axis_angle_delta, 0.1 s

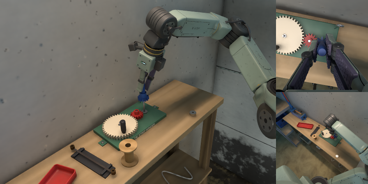R 639 174 132, 32 5 -94, 19 -98 1, 15. Camera 121 677 552, 62 -58 -53, -71 -71 -6

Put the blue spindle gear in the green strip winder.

position: 0.0 0.0 -0.2; gripper: 0.1
